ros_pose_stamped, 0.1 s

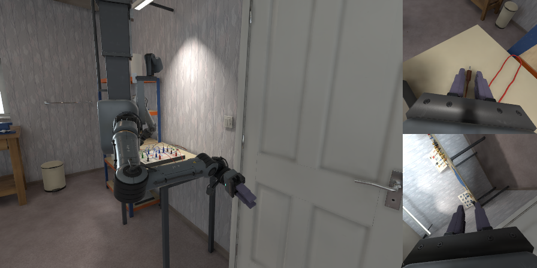R 451 -618 991, 28 -91 -29, 26 37 -89, 25. L 13 750 838, -64 29 -71, 42 91 0, 25. Base. Camera 99 -1174 1355, 28 94 -20, 96 -29 2
right_pose: {position: {x: 0.4510, y: -0.6180, z: 0.9914}, orientation: {x: 0.027, y: 0.803, z: -0.562, w: 0.196}}
right_gripper: {position: 0.0255}
left_pose: {position: {x: 0.0127, y: 0.7505, z: 0.8377}, orientation: {x: -0.197, y: -0.903, z: -0.080, w: 0.374}}
left_gripper: {position: 0.0254}
base: {forward: 0.0000, left: 0.0000, turn_left: 0.000}

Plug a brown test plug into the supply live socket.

right_pose: {position: {x: 0.4512, y: -0.6179, z: 0.9912}, orientation: {x: 0.027, y: 0.803, z: -0.562, w: 0.196}}
left_pose: {position: {x: 0.0113, y: 0.7515, z: 0.8235}, orientation: {x: -0.197, y: -0.902, z: -0.082, w: 0.374}}
base: {forward: -0.0001, left: 0.0000, turn_left: 0.000}
